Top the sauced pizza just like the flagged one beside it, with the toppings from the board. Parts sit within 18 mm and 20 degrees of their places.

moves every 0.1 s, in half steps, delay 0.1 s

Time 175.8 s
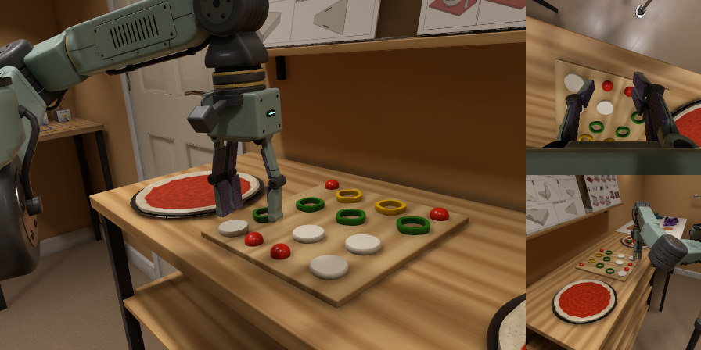C517 R491553389500600499415500553062e404510412

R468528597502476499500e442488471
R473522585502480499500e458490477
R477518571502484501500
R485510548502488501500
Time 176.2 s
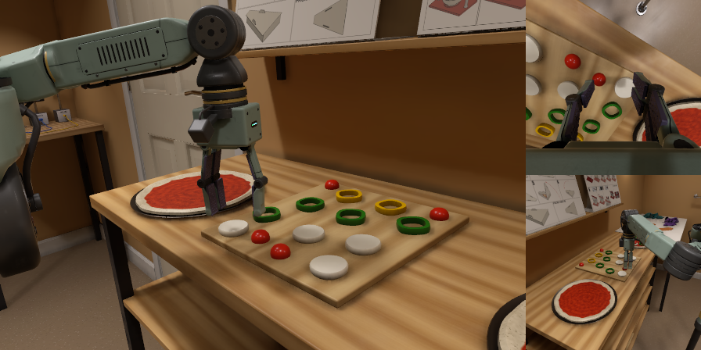C517 R485559407500600499408501539062e395509408

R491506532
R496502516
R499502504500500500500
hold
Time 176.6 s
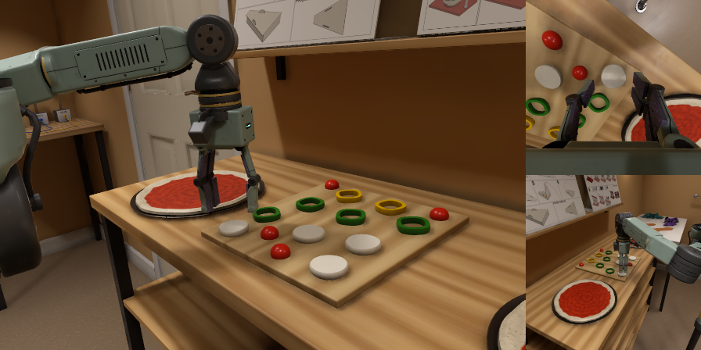C517 R483560413500600500406500535062e394510408

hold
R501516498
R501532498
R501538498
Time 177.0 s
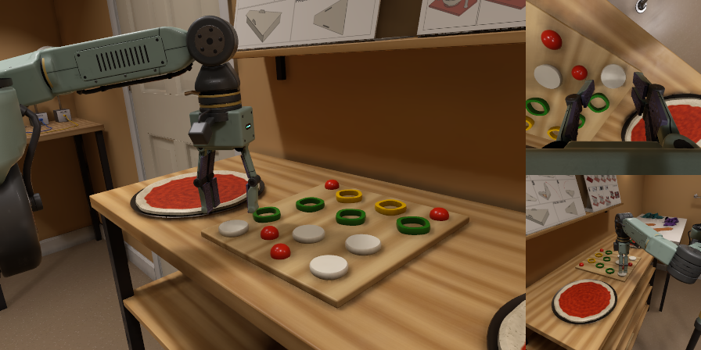C517 R483562413500600500406500535062e394512408

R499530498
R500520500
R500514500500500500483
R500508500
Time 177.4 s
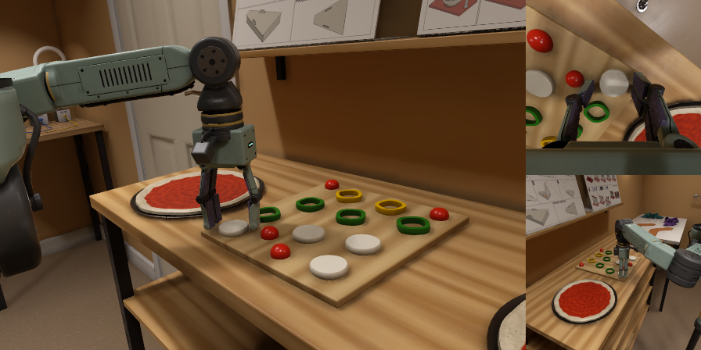C517 R483568413500600500406500535062e393514408

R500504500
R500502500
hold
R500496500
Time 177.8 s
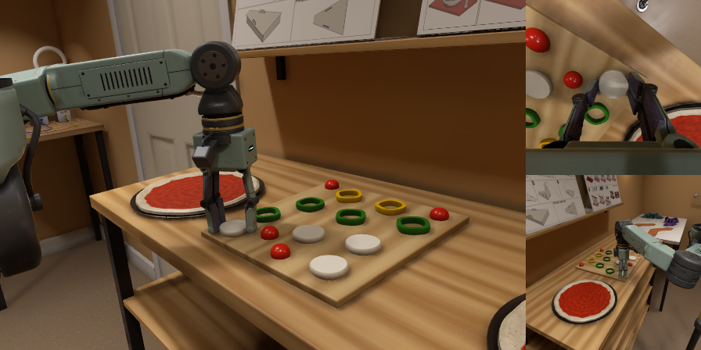C517 R483569413500600500406500535048e393514409

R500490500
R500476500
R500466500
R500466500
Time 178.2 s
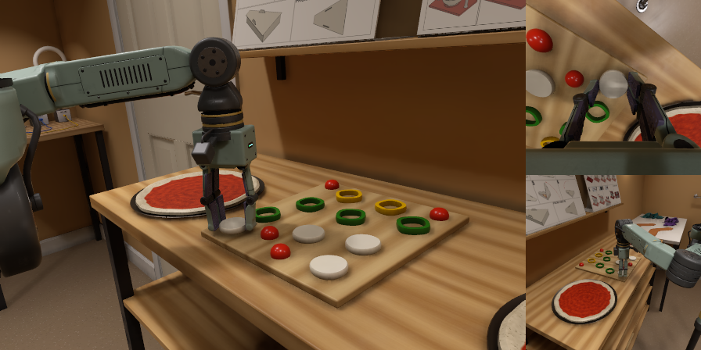C517 R483565413500600500406500535047e394512408

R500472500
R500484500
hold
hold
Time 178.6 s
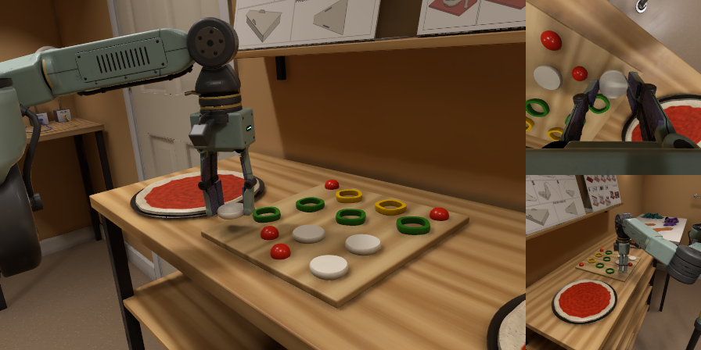C517 R483561413500600500406500535047e394511408

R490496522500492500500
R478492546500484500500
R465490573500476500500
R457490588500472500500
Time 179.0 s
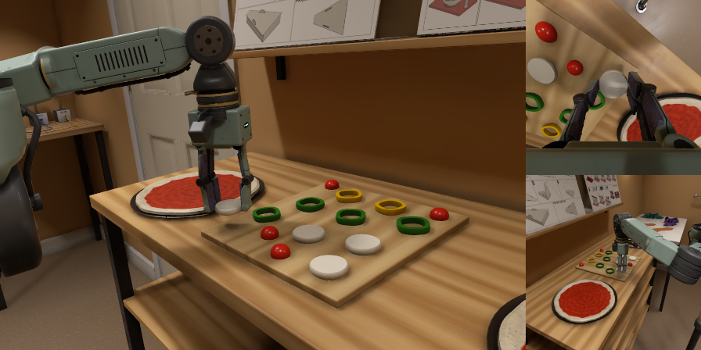C517 R481560418500600500404500529047e391511406

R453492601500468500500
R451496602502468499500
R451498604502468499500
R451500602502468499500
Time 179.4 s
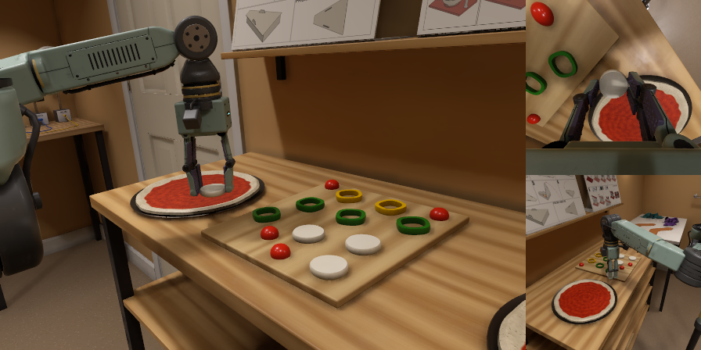C517 R472558436500600499400500510047e389511405

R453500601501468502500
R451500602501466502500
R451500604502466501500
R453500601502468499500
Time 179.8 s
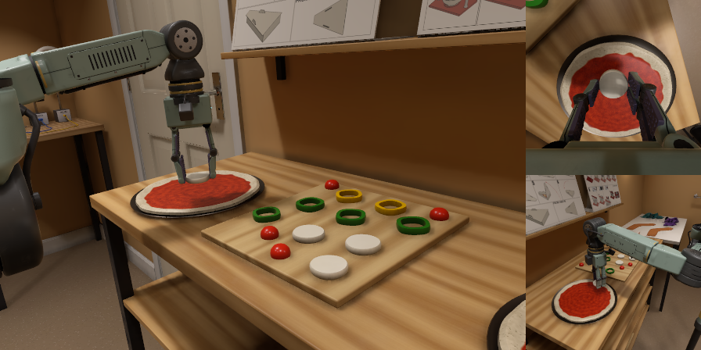C517 R462558457500600499401500486047e390512406

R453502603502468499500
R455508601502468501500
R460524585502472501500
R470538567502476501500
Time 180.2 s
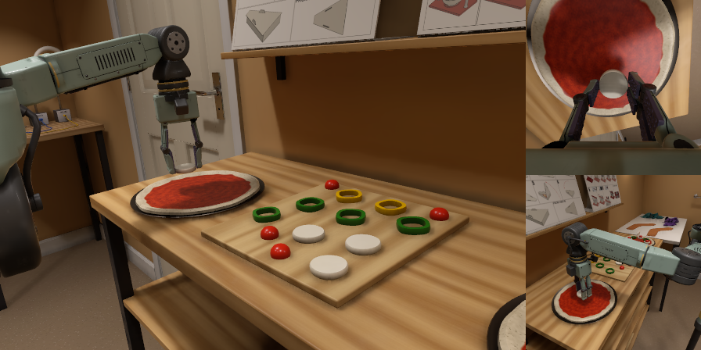C517 R451559480500600499408500462047e398513410

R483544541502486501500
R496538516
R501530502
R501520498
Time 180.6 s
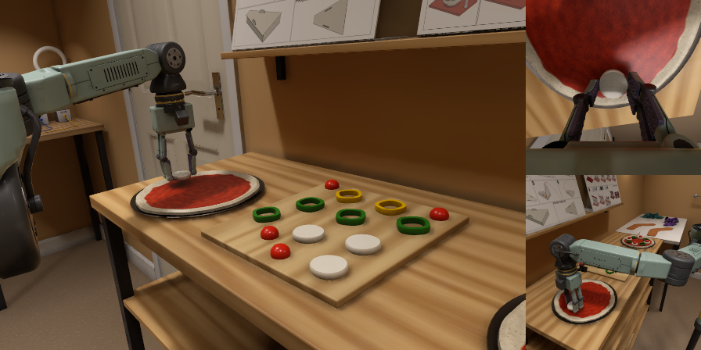C517 R448567487500600499411500454047e399517412

R500510500
R502506499502500499509
hold
hold
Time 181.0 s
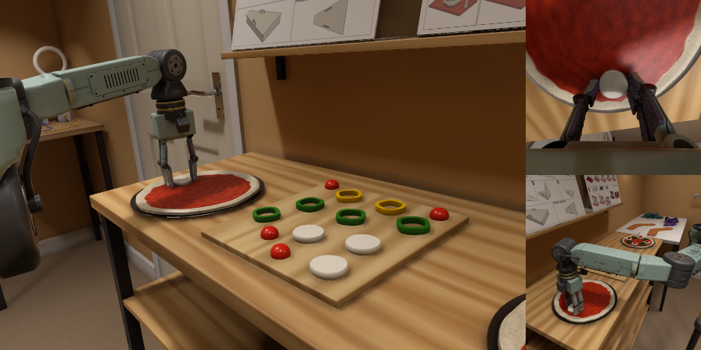C517 R448569487500600500411500454049e399518412

hold
hold
hold
R500488500
R503474497
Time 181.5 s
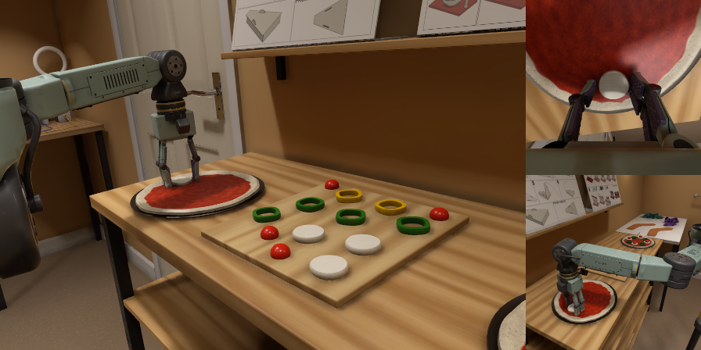C517 R448569487500600500411500454056e399517412

R515456481500498500500
R529448462500498500506
R545456441500498500500
R557470425498498501500
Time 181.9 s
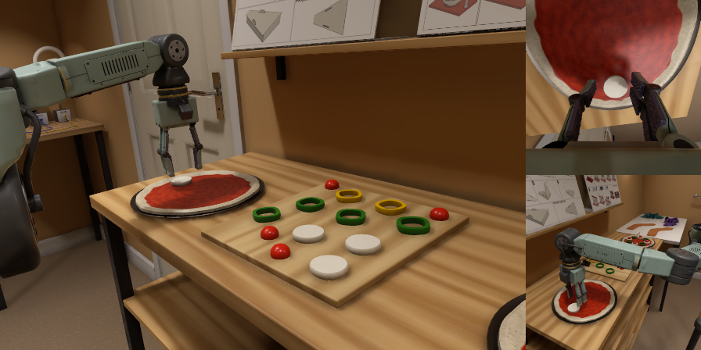C517 R454560480500600501412500453060e397512410

R566486414498496501500
R570496411
R569502409499496498500
R569500409
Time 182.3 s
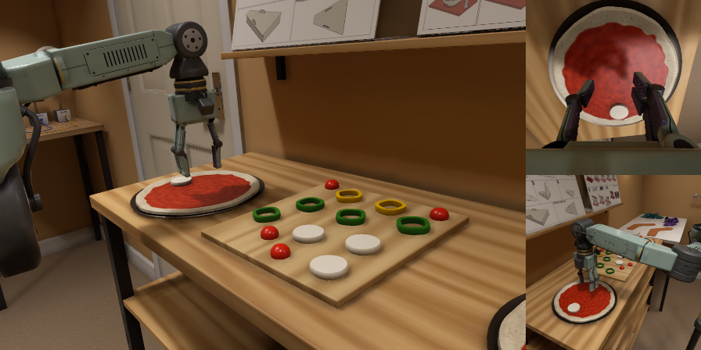C517 R467558462500600501413500451062e395510408

R566500412498498499500
R568500413498498501500
R570502411498496501500
R568500413
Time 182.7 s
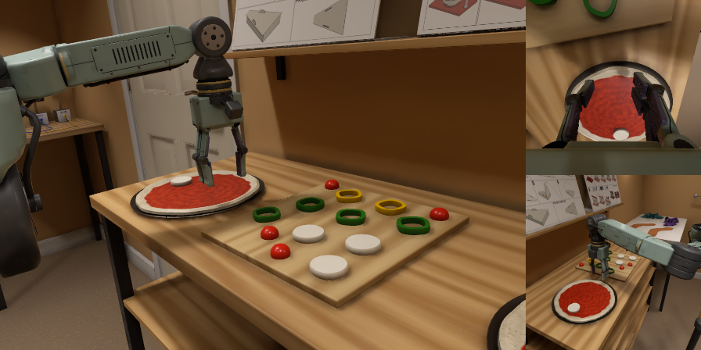C517 R479558446499600501414500450062e397509409

R570500411498496499500
R568500411
R568502411499498498500
R570502411499498498500e550480513
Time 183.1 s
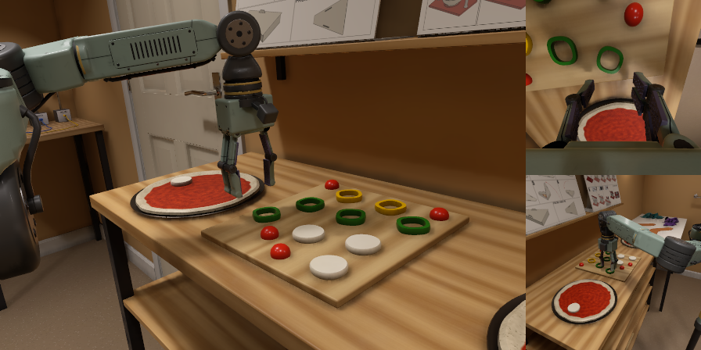C517 R495558425500600500415500447062e406505412

R568504413500496500500
R564506414
R558508422498498499500
R546506438498498499500
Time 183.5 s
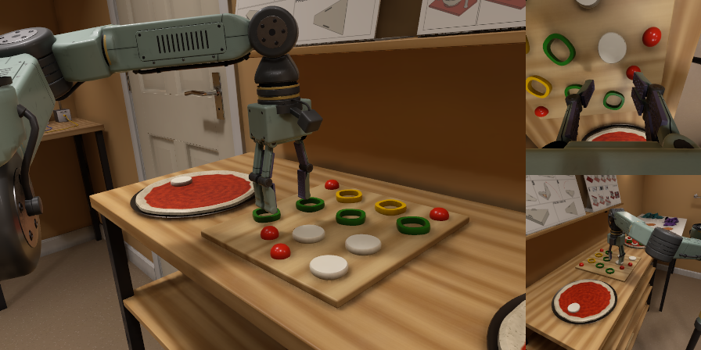C517 R507559410500600501416500446062e415502414

R532504459
R521504473
hold
hold
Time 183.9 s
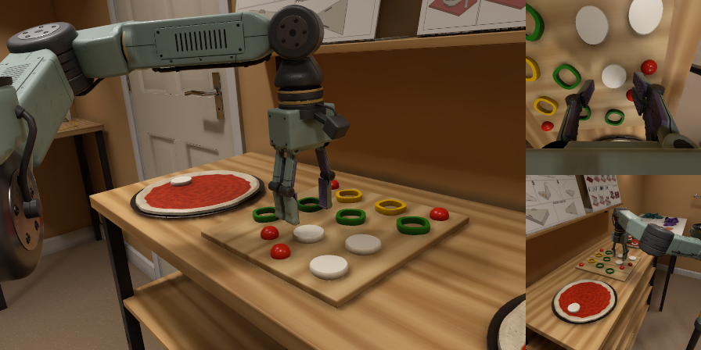C517 R513560402500600500416500445062e423501415

R500500500
hold
R500502500
R499516502
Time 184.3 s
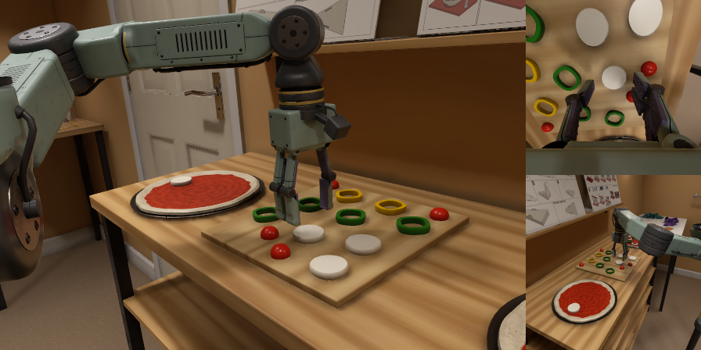C517 R513560402500600500416500445062e423501415

R499532502
R498536501
R500530500
R500520500
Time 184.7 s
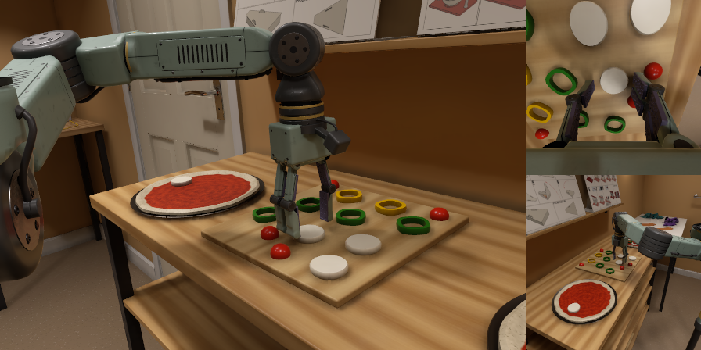C517 R513566402500600500416500445062e423503416

R500512500500500500483
R500508500
hold
hold
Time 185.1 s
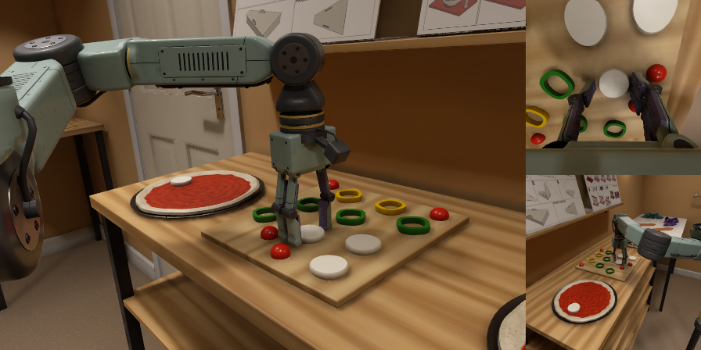C517 R513569402500600500416500445050e423505416

hold
R500496500
R500488500
R500476500
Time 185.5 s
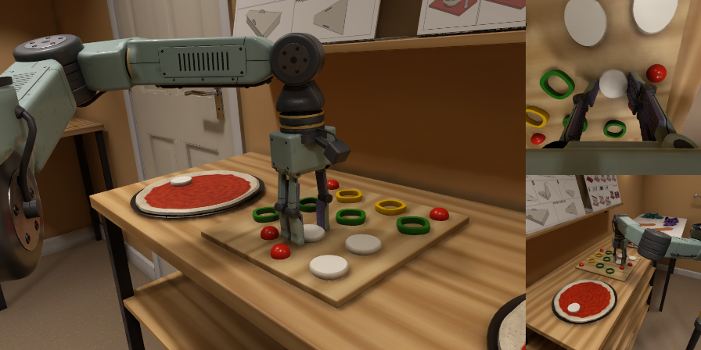C517 R513568402500600500416500445047e423504416

R500466500
R500466500
R500472500
R500484500
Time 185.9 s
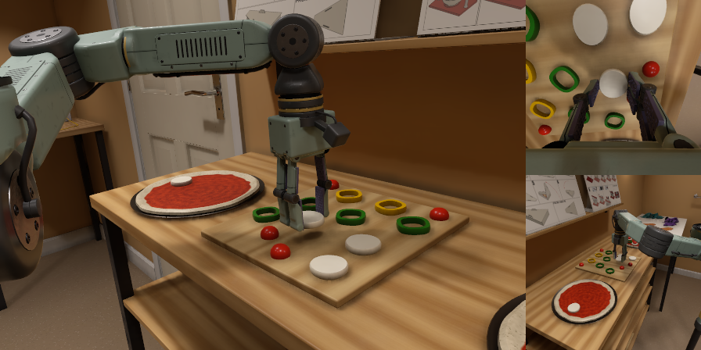C517 R513561402500600500416500445047e423502415

hold
hold
hold
R482496516500498500500
R460492535
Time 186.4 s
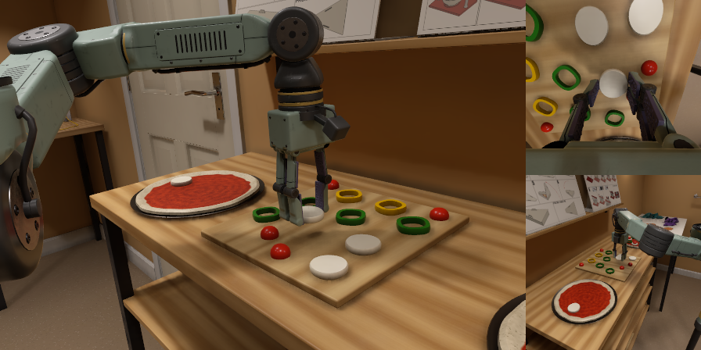C517 R512561402500600500416500445047e422501415

R435490557500496500500
R420490569500496500500
R411492578500496500500
R410494577500496500500
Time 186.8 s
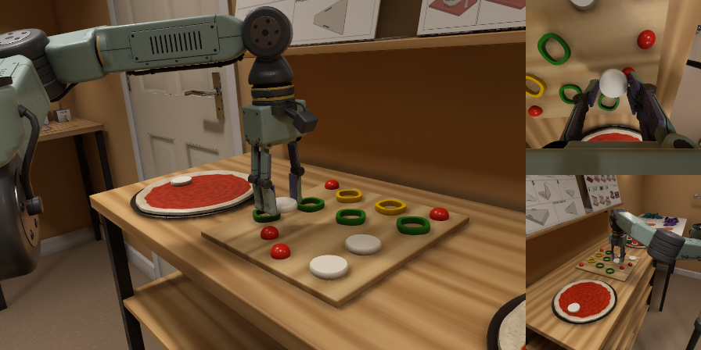C517 R499559414500600500418500443047e406503411

R412498578
R412500576501496502500
R412500576501496502500
R412500578501496502500
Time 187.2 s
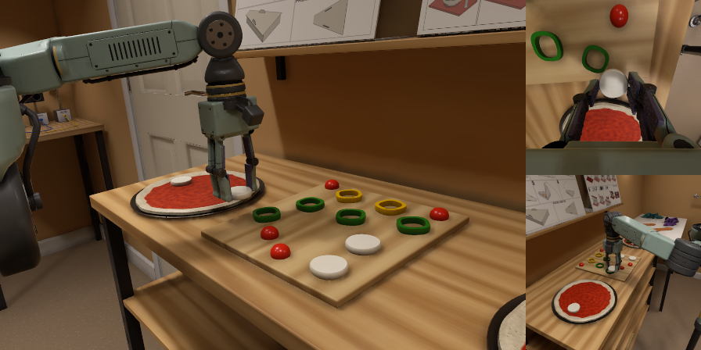C517 R480558430500600500419500441047e392507406

R411500578500496500500
R411500578501496502500
R412502576502496501500
R412506576502496501500
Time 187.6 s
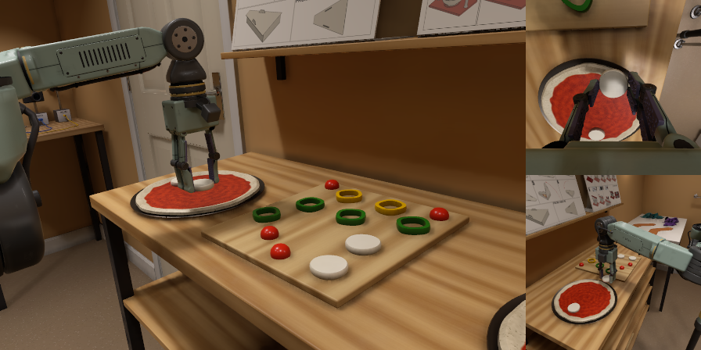C517 R462558446500600499421500439047e384510401

R418518570500496500500
R432532560500496500500
R459542537
R486544515
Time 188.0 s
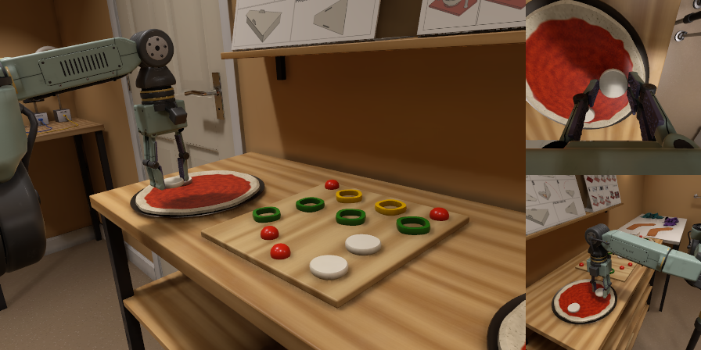C517 R447563460501600499423500436047e380514399

R501534502
R504524499
R502512499
R502506499500500500509
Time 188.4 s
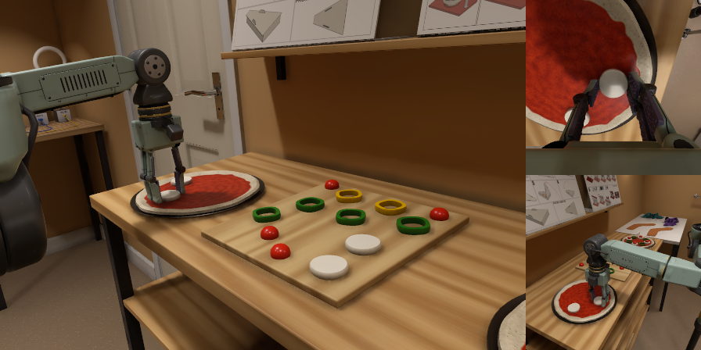C517 R446569460500600500423500436047e380516400

hold
R500502500
hold
hold
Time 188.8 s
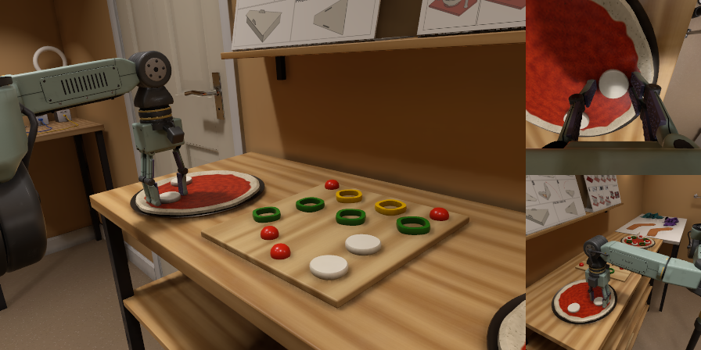C517 R446570460500600500423500436056e379517400

hold
R502488499
R505474496
R520454484502506501500
R538446468500514500506
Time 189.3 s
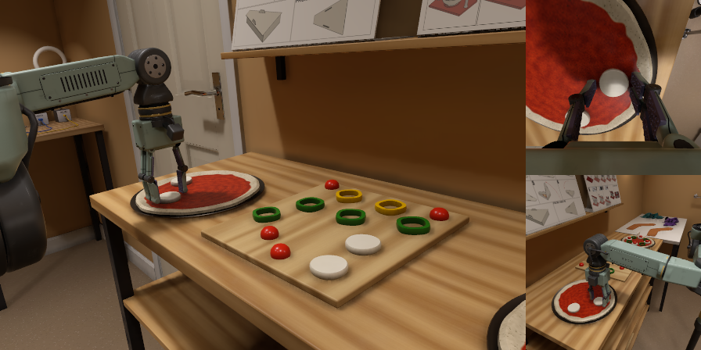C517 R447566460500600500423500437056e380514400

R562454448500520500500
R577472436500522500500
R585490429500524500500
R589496428498526501500
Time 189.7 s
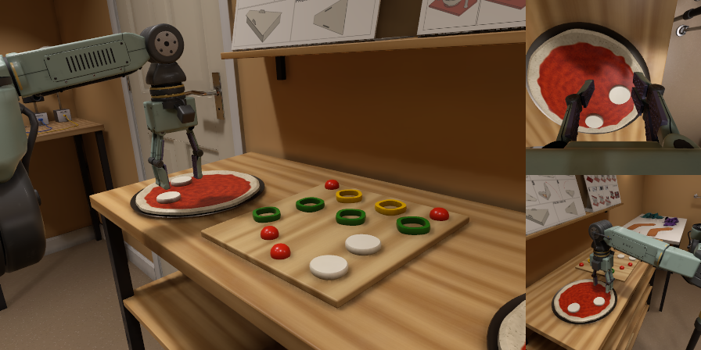C517 R460558449500600501414500448062e385510402

R587500428498524501500
R587500426500524500500
R589500426499524498500
R589500426498526499500
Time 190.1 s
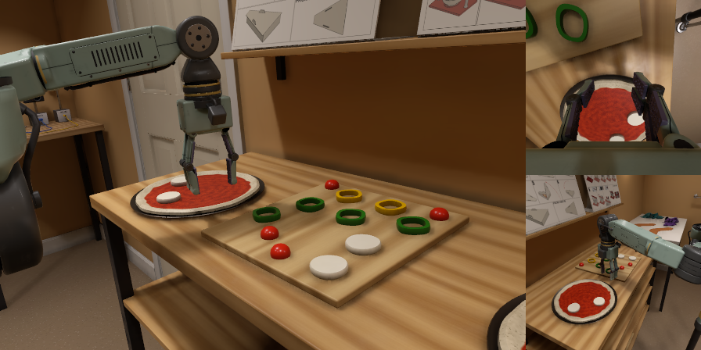C517 R478558434499600501407500464062e394509407

R587500428498526499500
R587500428500524500500
R587500426500524500500
R585502429499524498500e579486521
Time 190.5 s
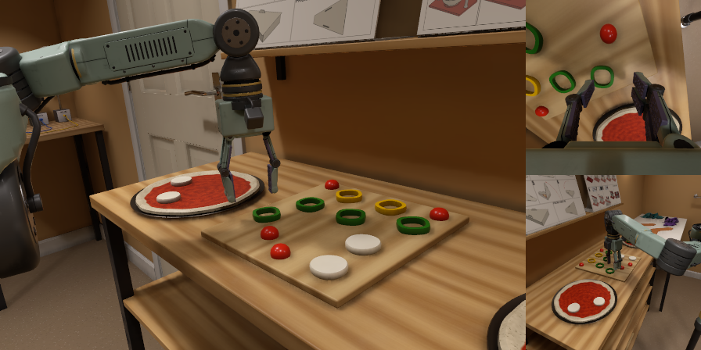C517 R496558419499600501402499481062e409507413

R587502428499526498500
R587502428499526498500
R589504426499526498500
R585506429500524500500
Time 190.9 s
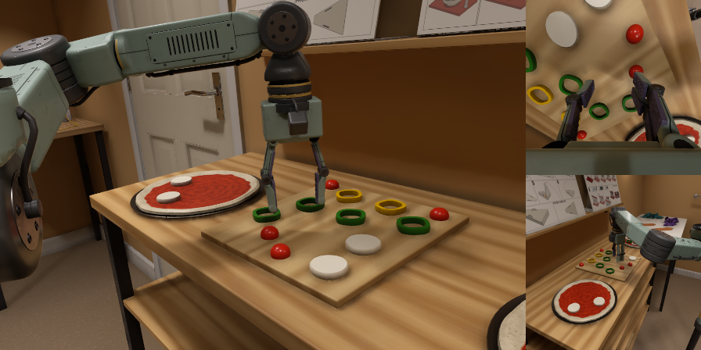C517 R511558406500600500400500497062e422505416

R576506438500520500500
R564506448499518498500
R544506464499512498500
R527504478
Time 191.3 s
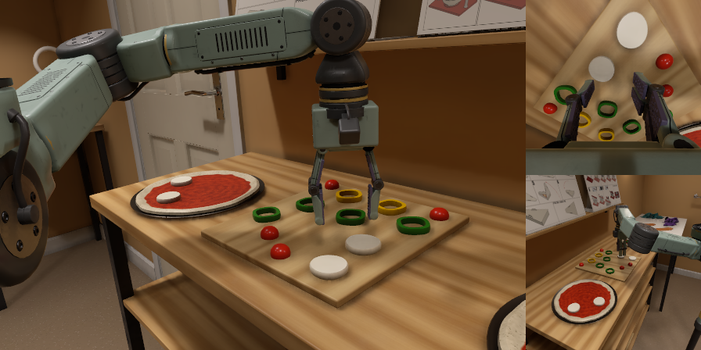C517 R528560392500600500401500513062e443505417

hold
R503502497
hold
R500500500
